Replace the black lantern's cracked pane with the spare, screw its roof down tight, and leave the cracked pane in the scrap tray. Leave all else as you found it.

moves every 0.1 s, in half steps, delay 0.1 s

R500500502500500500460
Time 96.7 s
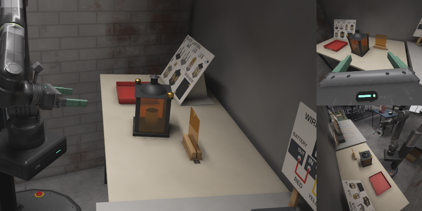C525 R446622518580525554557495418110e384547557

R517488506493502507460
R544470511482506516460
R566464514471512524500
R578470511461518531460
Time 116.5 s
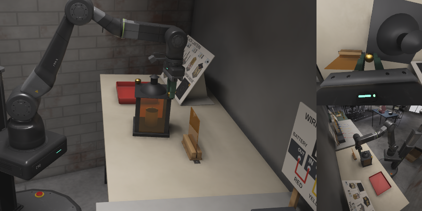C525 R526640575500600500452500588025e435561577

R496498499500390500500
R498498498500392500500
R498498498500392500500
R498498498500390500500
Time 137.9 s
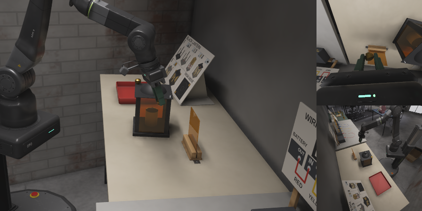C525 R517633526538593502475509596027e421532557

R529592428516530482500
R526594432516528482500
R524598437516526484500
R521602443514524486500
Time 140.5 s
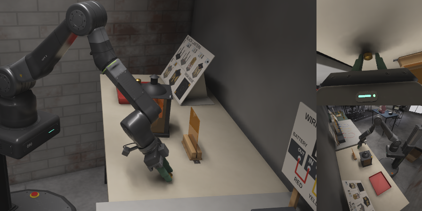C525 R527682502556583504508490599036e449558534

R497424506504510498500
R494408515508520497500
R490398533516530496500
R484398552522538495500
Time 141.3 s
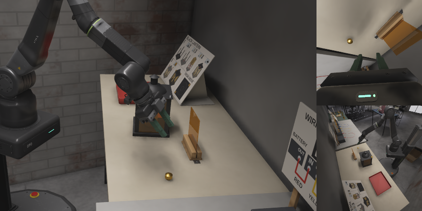C525 R521644522562579498553460575042e424534554

R472432596554556497500
R470438600559556501500
R468444603561558503500
R467448605561558507500
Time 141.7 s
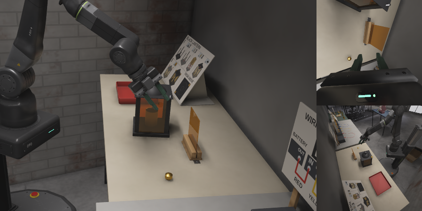C525 R515630544562578504575438523042e409526564

R466456603557556517500
R466462601550552528500
R464468601543554539500
R459472606534556548500
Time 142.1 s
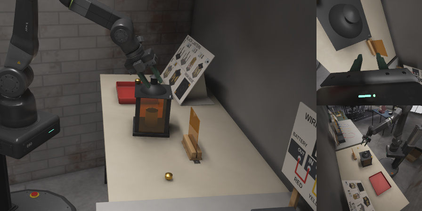C525 R507621566549586511584456468042e399524569

R457476608522556552500
R455482608515554553500
R455492608504550550500
R457504608495544543500
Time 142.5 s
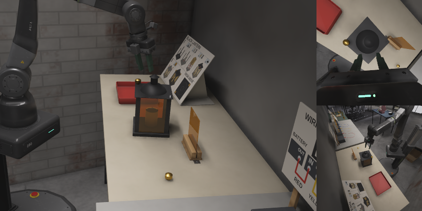C525 R496617593514599505570494429042e402525576

R463524595492530533500
R471544576495514523500
R483548544497506512500
R492536517
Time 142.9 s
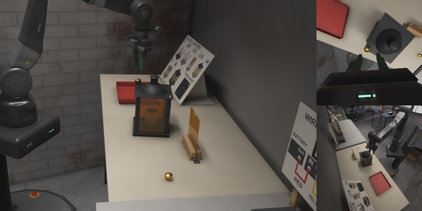C525 R492625607500600500562500421042e410528584

R496522500
R498512498
hold
hold
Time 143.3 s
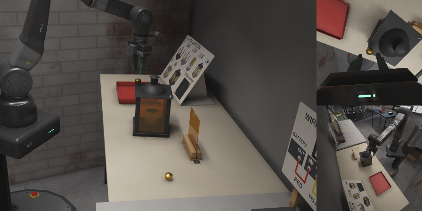C525 R491628607500600500562500421042e411529585

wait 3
R498498496
hold
hold
R498514498
R498532498
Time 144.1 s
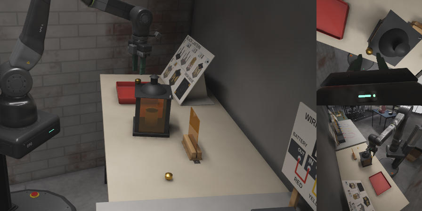C525 R491630607500600500562500421042e411529585

R500540498
R500538498
R498534498
R498528498
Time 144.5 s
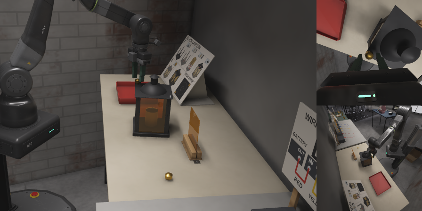C525 R491638607500600500562500421042e415531587

R498516498
hold
R498498498
R498498498500500500460
R498498498500500500460
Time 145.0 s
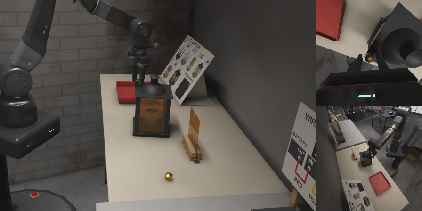C525 R491641607500600500562500421042e416531587

R498498498500500498460
hold
R498498498500500500474
hold
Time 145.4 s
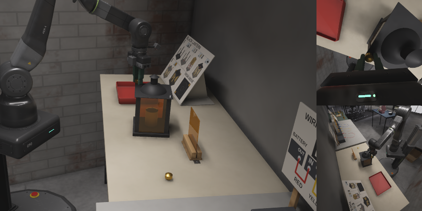C525 R491641607500600500562500421025e416531587

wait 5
R500498498500454500500
R500498498500406500500
R500498498500392500500
R500498498500392500500
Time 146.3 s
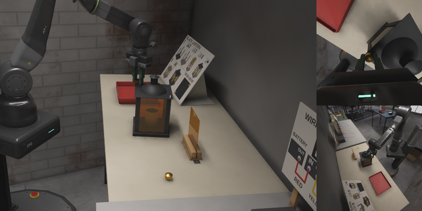C525 R491641607500600500590500457025e416531587

R500498498500392500500
R500498498500390500500
R500498498500390500500
R500498500500390500500
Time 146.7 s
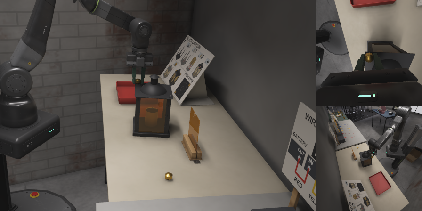C525 R491640607500600500593500538025e416531587

R500498500500392498500
R500498500500392498500
R500498500500390500500
R500498500500390500500
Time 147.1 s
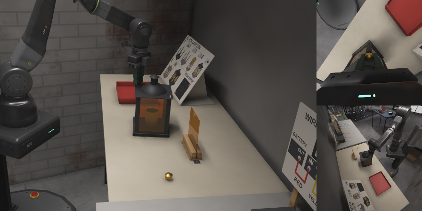C525 R492640607500600500534500594025e416531587

R500498500500390500500
R498498500500390500500
R498498500500392498500
R498498500500392498500
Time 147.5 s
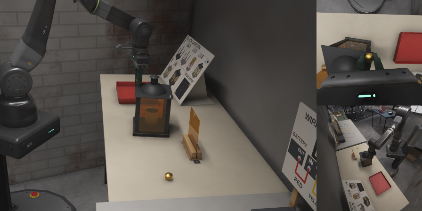C525 R492640607500600500453500588025e416531587

R498498498500390500500
R498498498500390500500
R498498498500390500500
R498498498500390500500
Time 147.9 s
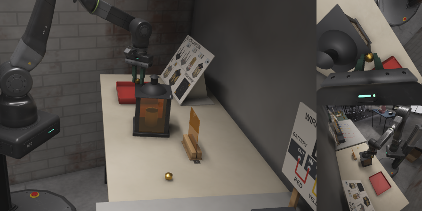C525 R491640607500600500403500524025e416531587

R498498498500392500500
R498498498500392500500
R498498498500390500500
R498498498500390500500
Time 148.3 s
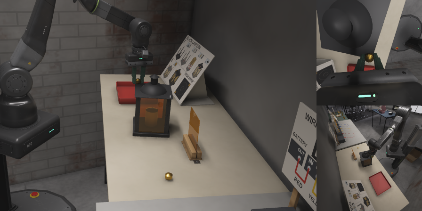C525 R491640607500600500417500444025e416531587

R498498498500392498500
R498498498500392498500
R498498498500390500500
R500498498500398500510
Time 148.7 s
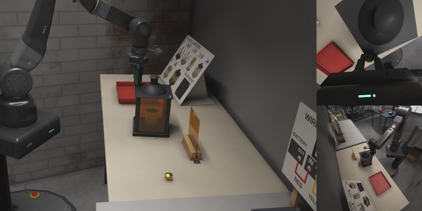C525 R491640607500600500486500401025e416531587

R500498498500438500508
R500500498500478500500
hold
R498498498500508500500
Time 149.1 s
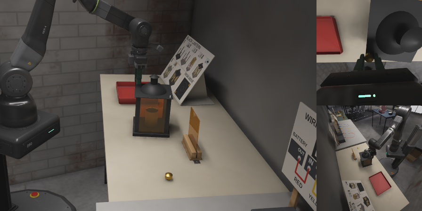C525 R491640607500600500525500403033e416531587

R498498498500548500500
R498498498500588500500
R498498498500606500500
R498498498500610500500
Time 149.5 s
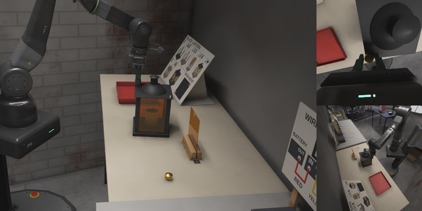C525 R491640607500600500480500402033e416531587

R498498498500610500500
R498500498500608500500
R498500500500608500500
R498498498500610500500
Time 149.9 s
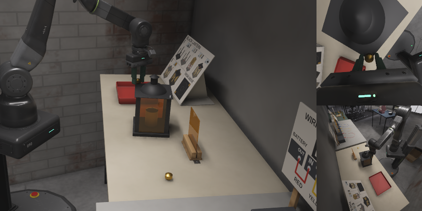C525 R491640607500600500414500449033e416531587

R498498498500610500500
R498498498500608500500
R498498498500608500500
R498498498500610500500
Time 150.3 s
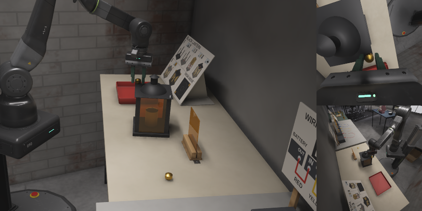C525 R491640607500600500405500530033e416531587

R498500498500610500500
R498500498500608498500
R498498500500608498500
R498498500502610500500
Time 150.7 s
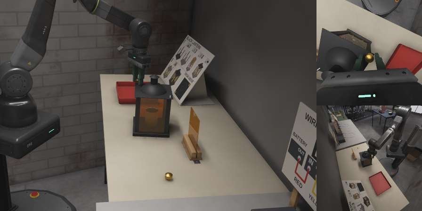C525 R491640607500600499459501591033e416531587

R498498498502610500500
R500498498500610500500
R498498498500608500500
R498500498500608500500
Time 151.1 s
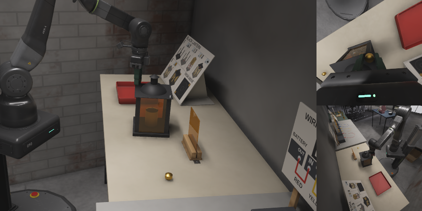C525 R491640607500600500540500591033e416531587

R498498498502610500500
R498498498502602500500
R498498498500562500500
R498500498500522500500
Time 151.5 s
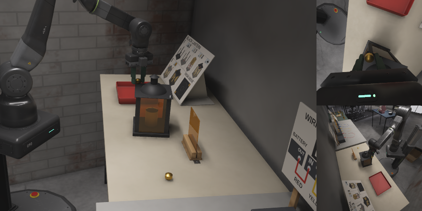C525 R491640607500600500592500538033e416531587

hold
R498498498500498500467
hold
hold
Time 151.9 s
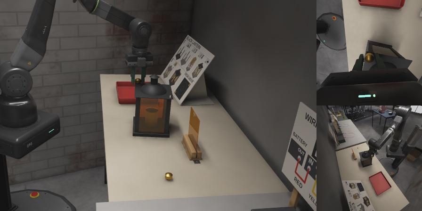C525 R491640607500600500594500535033e416531587

hold
hold
hold
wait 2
R498498498500454500500
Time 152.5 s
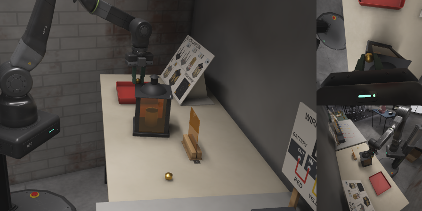C525 R491640607500600500594500535025e416531587

R498498498500408500500
R498498498500392500500
R498498498500392500500
R498498498500392500500
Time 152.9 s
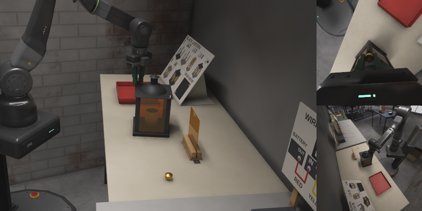C525 R491640607500600500553500585025e416531587

R498498498500390500500
R498498498500390500500
R498498498500390500500
R498498498500390500500
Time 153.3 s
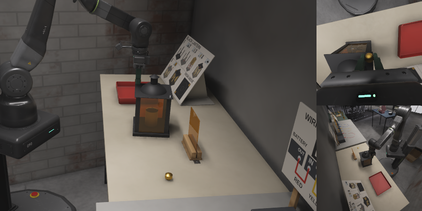C525 R491640607500600500472500596025e416531587

R498498498500392500500
R498498498500392500500
R498498498500390500500
R498498498500390500500
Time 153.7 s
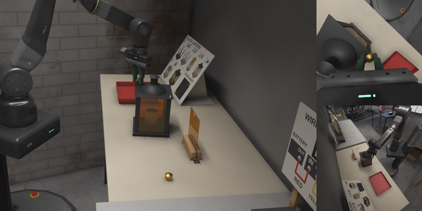C525 R491640607500600500410500544025e416531587

R498498498500392500500
R498498498500392500500
R498498498500390500500
R498498498500390500500
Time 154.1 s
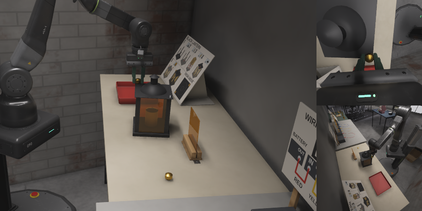C525 R491640607500600500407500463025e416531587

R498498498500390500500
R498498498500390500500
R498498498500392500500
R498498498500392500500
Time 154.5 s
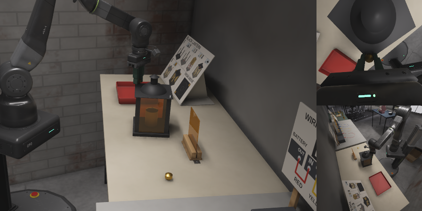C525 R491640607500600500466500406025e416531587

R498498498500398500510
R498498498500436500508
hold
hold
